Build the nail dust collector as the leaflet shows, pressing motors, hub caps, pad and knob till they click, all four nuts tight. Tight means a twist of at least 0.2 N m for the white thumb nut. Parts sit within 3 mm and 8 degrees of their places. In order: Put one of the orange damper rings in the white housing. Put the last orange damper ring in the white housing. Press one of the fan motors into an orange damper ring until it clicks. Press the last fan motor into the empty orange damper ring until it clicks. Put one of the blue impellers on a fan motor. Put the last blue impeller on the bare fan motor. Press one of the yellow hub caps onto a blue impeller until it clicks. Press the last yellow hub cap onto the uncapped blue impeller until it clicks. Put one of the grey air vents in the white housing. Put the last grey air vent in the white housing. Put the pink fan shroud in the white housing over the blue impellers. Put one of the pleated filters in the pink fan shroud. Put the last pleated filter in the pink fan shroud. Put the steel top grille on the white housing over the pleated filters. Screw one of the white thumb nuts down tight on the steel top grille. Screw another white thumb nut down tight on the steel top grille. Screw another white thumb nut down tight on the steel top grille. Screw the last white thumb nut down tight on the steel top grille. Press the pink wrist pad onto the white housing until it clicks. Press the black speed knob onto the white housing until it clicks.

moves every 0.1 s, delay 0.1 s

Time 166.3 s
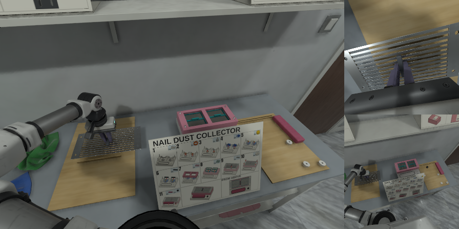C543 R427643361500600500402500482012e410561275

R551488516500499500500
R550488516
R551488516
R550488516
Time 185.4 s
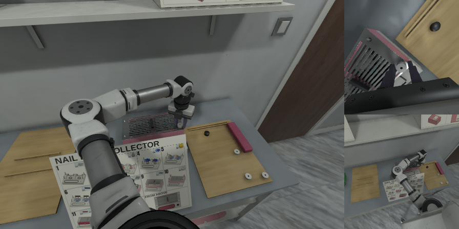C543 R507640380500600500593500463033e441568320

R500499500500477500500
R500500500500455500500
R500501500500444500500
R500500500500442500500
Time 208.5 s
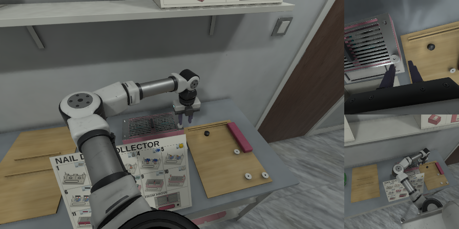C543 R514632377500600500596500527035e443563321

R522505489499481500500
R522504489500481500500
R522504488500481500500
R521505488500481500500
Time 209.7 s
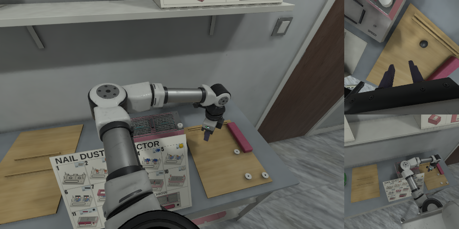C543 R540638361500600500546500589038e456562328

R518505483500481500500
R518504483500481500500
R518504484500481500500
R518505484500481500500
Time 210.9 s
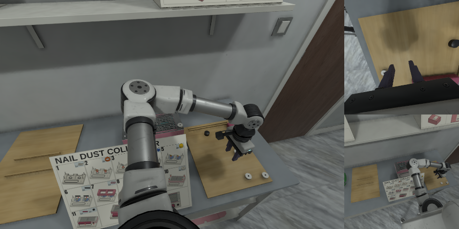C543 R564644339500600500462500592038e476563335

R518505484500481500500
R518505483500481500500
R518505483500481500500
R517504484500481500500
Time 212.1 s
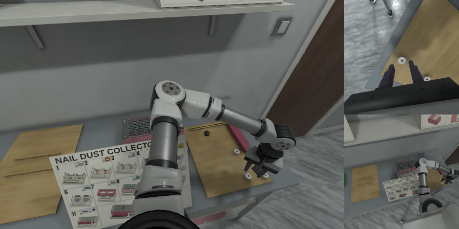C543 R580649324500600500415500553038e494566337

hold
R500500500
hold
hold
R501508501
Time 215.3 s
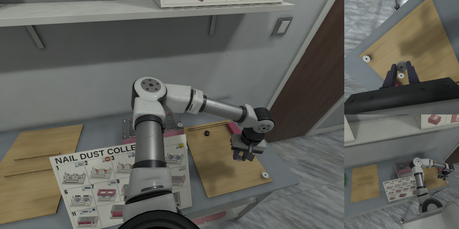C543 R568644338500600500401500513026e481562336

R480495523500480501500
R479495522500480500500
R479495522500481500500
R480496522500481500500e484501496
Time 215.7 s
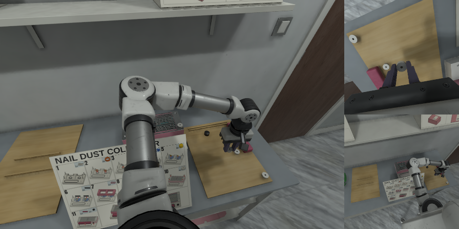C543 R558641348500600500402500481026e472560334

R480496522500480500500
R480496522500480500500
R480495522501481501500
R480495522500481501500
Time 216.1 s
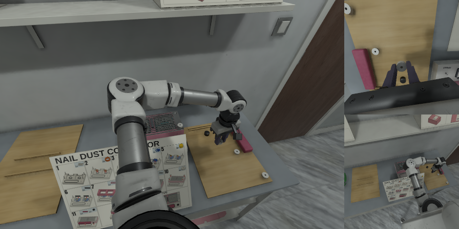C543 R550640358500600500411500454026e466559332

R480495522500480500500
R479495522500480500500
R479495522501481500500
R480495522500481500500
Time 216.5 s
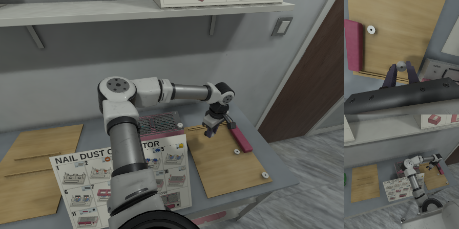C543 R541637367500600500428500431026e461558330

R480496522500480500500
R480496522500480501500
R479496522500481501500
R480495522500481500500
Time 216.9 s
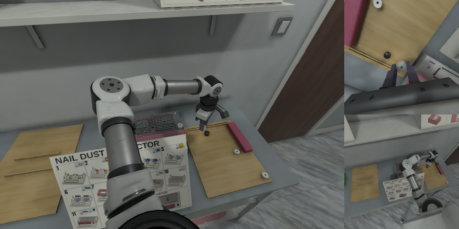C543 R534636375500600500447500415026e459557329

R480495522501480500500
R480495522501480500500
R479495522500481500500
R479495522500481500500
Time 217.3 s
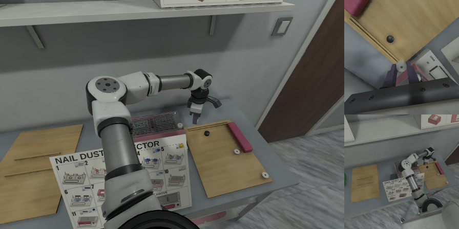C543 R524634385500600500476500403026e456556327

R480496522500480500500
R480496522500480500500
R480495522500481501500
R480495523500481501500
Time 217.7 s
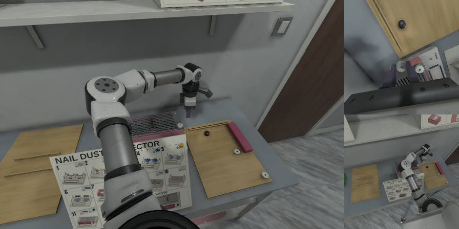C543 R515632394500600500505500400026e457557327

R480495522501481500500
R480497521501481500500
R482500520500482500500
R487506515500487500500
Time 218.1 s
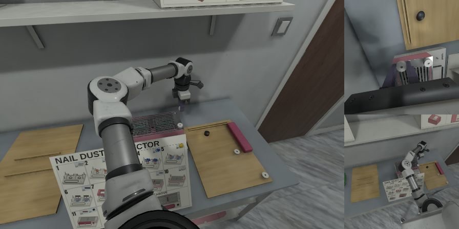C543 R507630403500600500532500405026e458557328

R492510509500492500500
R496509504
R498505502
hold
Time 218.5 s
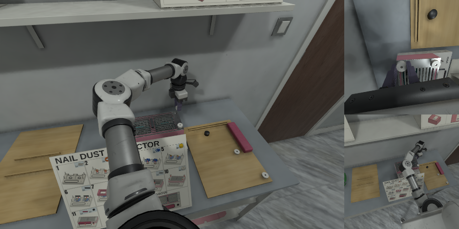C543 R505634405500600500538500408026e459560329

hold
R501500500500499500500
hold
hold
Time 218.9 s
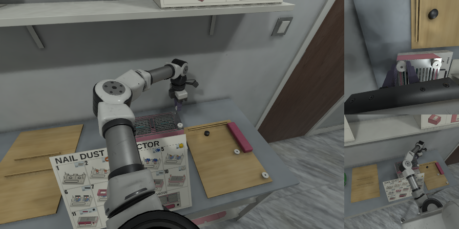C543 R505634405500600500539500408026e459560329

hold
R495504497
R491508495
R491509495
R495507497
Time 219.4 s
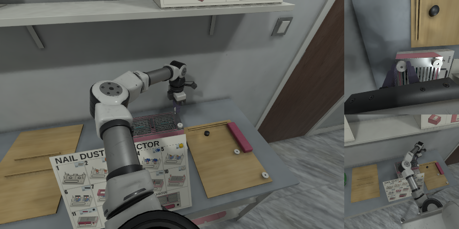C543 R502636404500600500539500408026e456560328

R498506498
R500505499
R500504500
hold
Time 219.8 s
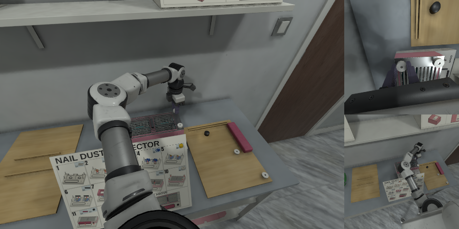C543 R502638404500600500539500408026e456561328

hold
R499502500
R498499500
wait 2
R500501500
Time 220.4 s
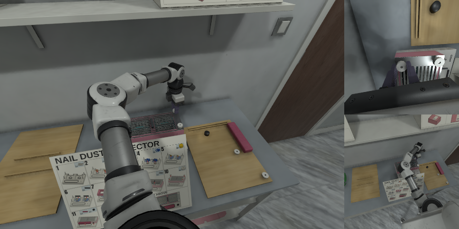C543 R501637404500600500539500408026e455561328

R500502500
R500503500
R500503500
hold
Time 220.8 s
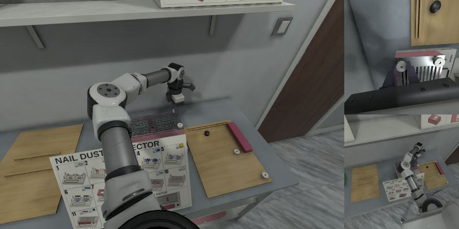C543 R501638404500600500539500408026e455561328

R500501500
hold
hold
R500502500
R500504500500504500500
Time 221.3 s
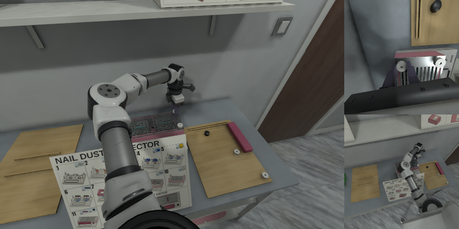C543 R501639404500600500539500408026e455561328

R500504500500523500500
R500501500500544500500
R500501500501556500500
R500501500500559500500
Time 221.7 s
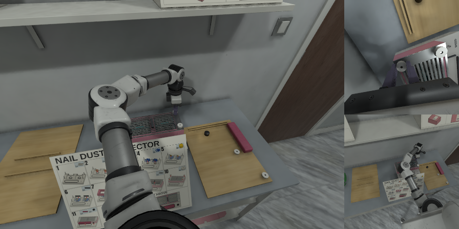C543 R501639404500600500488500401026e455563328

R500501500500559500500
R500501500500558499500
R500501499500558499500
R500501499500558499500
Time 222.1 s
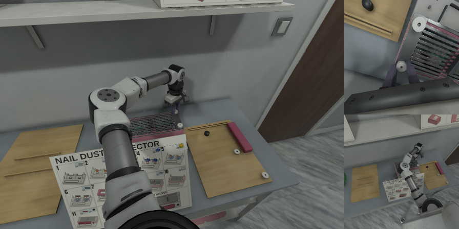C543 R501639404500600500425499434026e455565328

R500501499500558499500
R500501499500558499500
R500501499500558499500
R500500499500558499500
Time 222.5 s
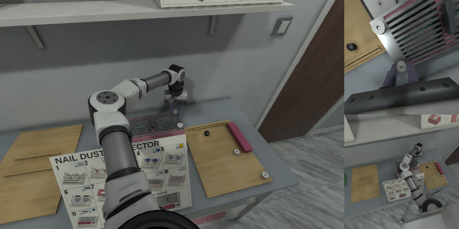C543 R501640404499600500403499522026e454568328

R499500499499558499500
R499500499499559499500
R499500499499559499500
R499500499499558499500
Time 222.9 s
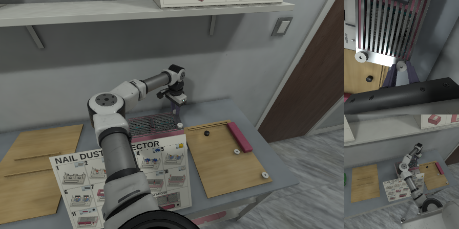C543 R501640404500600501452499588026e453569328

R499500499499558500500
R499500500499558500500
R499500500499558500500
R499500500500558500500
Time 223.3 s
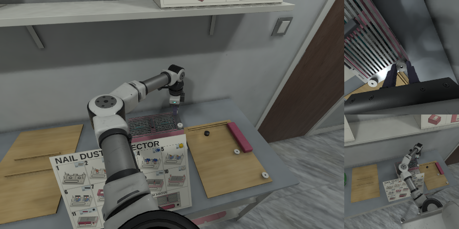C543 R501640404500600500532500595026e453571328

R499500500500558500500
R499500500500558500500
R499500500500558500500
R499500500500556500500
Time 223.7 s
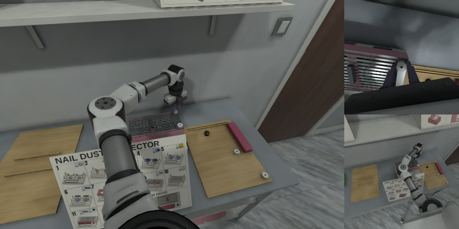C543 R501640403500600500592500540026e453572328

R499500500500544500500
R500500500500530500500
R500500500500517500500
R500500500500510500510
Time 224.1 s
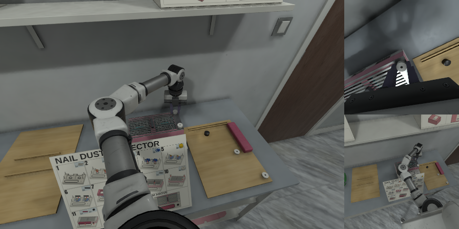C543 R501640403500600500600500493026e453572328

R500500500500505500508
hold
hold
R500500500500496500500
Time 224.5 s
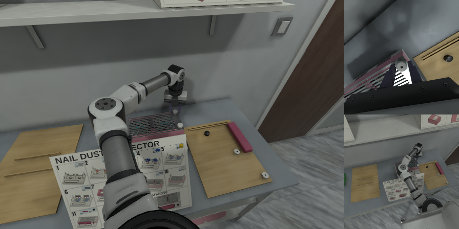C543 R501640403500600500599500488034e453573328

R500500500500477500500
R500500500500455500500
R500500500500444500500
R500500500500442500500
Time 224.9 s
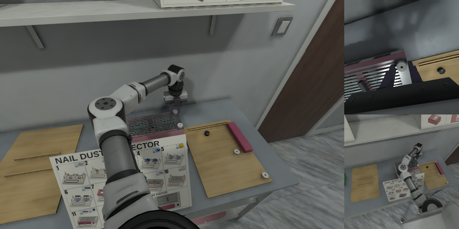C543 R501640403500600500592500540034e453572328

R500500500500442500500
R500500500500442500500
R500500500500442500500
R500500500499442500500
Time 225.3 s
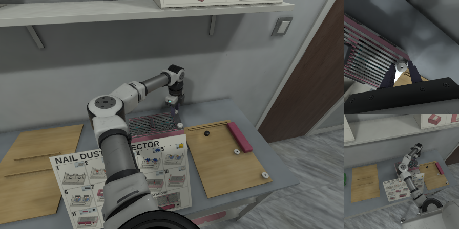C543 R501640404500600500542500591034e453571328

R500500500499442500500
R500500500500442501500
R500500500500442501500
R500500500500442500500
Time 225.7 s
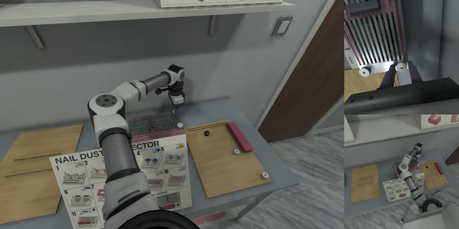C543 R501640403500600500461500592034e453570328

R500500500500442500500
R500500500500442500500
R500500500500442500500
R500500500500442501500
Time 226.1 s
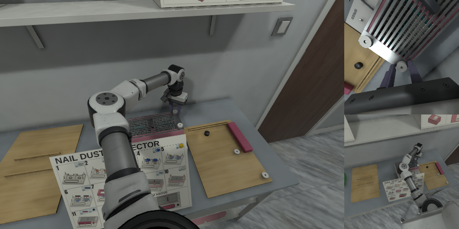C543 R501640404500600500403500523034e454568328

R500500500500442501500
R500500500500442500500
R499500500500441500500
R500500500500441500500
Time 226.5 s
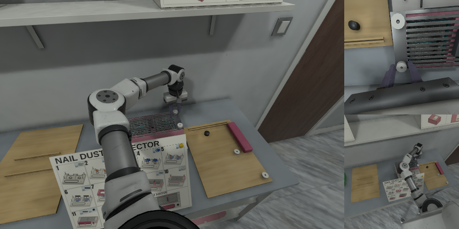C543 R501640403500600500418500443034e454566328

R500500500500442501500e501498500
R500500500500442501500
R500500500500442500500
R500500500500444500500
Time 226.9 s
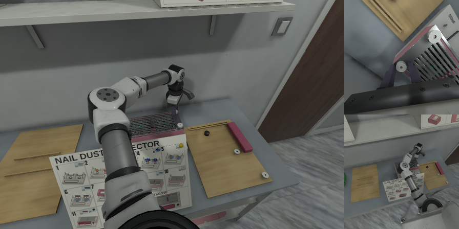C543 R501640404500600500488500401034e455564328

R500500500500456500500
R500500500500470500500
R500500500500482500500
R500500500500490500500
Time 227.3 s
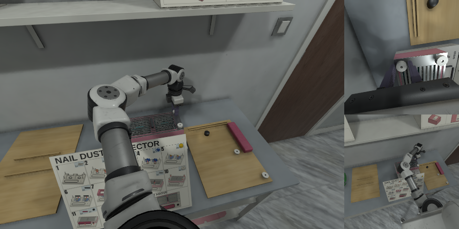C543 R501640404500600500536500407034e455562328

R500500500500495500500
hold
hold
R500500500500501500481
hold
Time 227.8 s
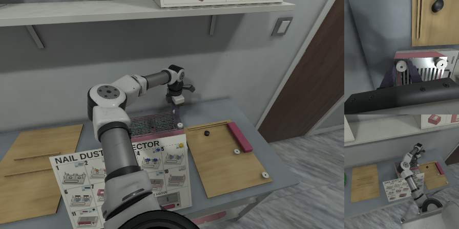C543 R501640404500600500540500408034e455562328

hold
hold
hold
hold
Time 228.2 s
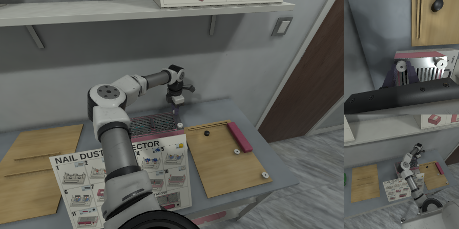C543 R501640404500600500539500408026e455562328

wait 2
R500500500500523500500
R500500500500546500500
R500500500500557500500
R500500500500558500500
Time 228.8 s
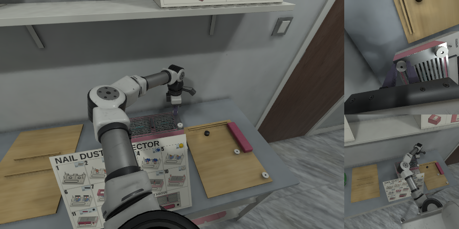C543 R501640404500600500488500401026e455564328

R500500499500558500500
R500500499500558500500
R500500499500558500500
R500500499500558500500
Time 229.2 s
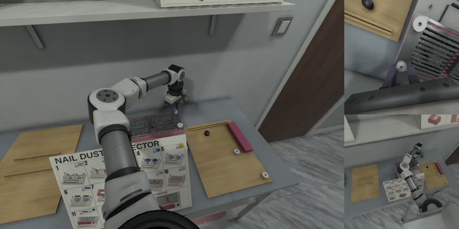C543 R501640404500600500419500442026e454566328

R500500499500558500500
R500499498499558499500
R500499498499558500500
R499499498500559500500
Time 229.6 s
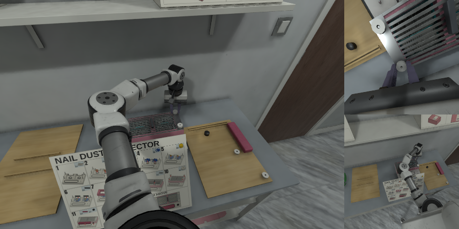C543 R501640404500600500402500521026e454568328

R499499498500559500500
R499499499499558500500
R499499499499558500500
R499499499499558500500
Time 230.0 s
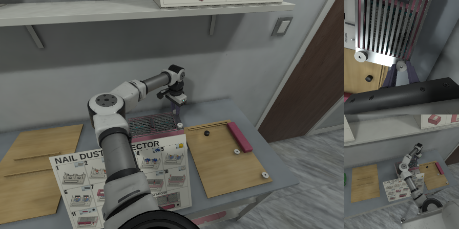C543 R501640404500600500451500587026e453570328

R498499499500558500500
R498499499500558500500
R498499499500558500500
R498499500500558500500
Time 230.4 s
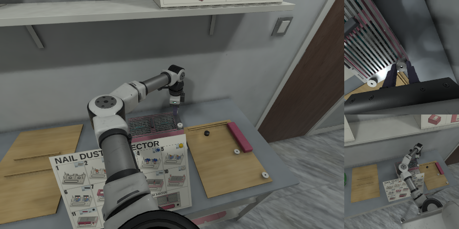C543 R501640403500600500531500595026e453571327

R498499500500558500500
R499499500500558500500
R499499501500558500500
R499499501500556500500
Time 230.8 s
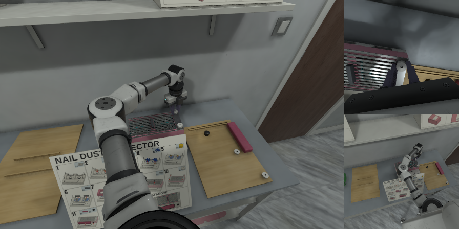C543 R501640403500600500591500540026e453572328

R499499501500547500500
R499499501500535500500
R499499501500521500500
R499499501500511500510
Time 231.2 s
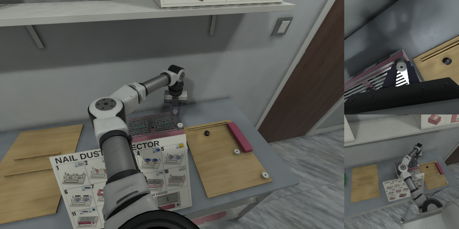C543 R501640403500600500600500491026e453573328

R500499501500505500508
hold
hold
hold
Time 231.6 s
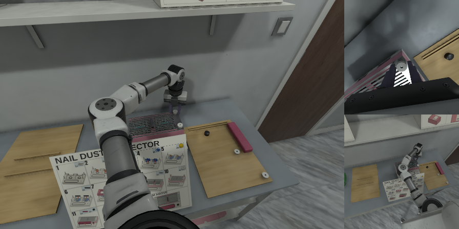C543 R501640404500600500599500484034e453573328

R500500500
R500500500500496500500
R500500500500476500500
R500500500500455500500
R500500500500444500500
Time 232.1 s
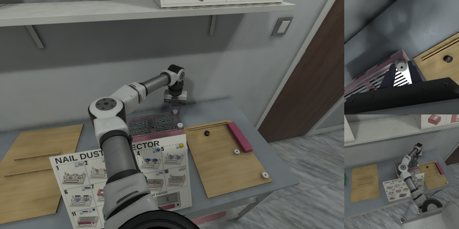C543 R501640404500600500600500506034e453572328

R500500500500442501500
R500500500500442501500
R500500500500442500500
R500500500500442500500
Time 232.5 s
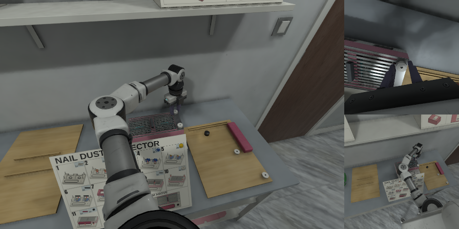C543 R501640404500600500570500571034e453571328

R500500500500442500500
R500500500500442500500
R500500500500442500500
R500500500500442500500
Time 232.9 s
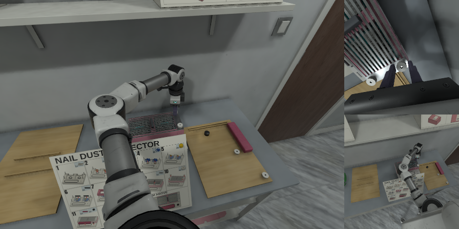C543 R501640404500600500495500600034e453570328

R500500500500442501500
R500500500500442501500
R500500500500442500500
R499501500500442500500
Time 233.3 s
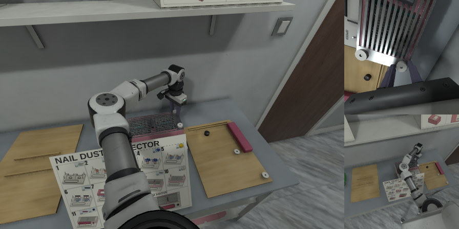C543 R501640404500600500416500555034e454568328

R499500500500442500500
R500500500500442500500
R500500500500442500500
R500500500500442501500
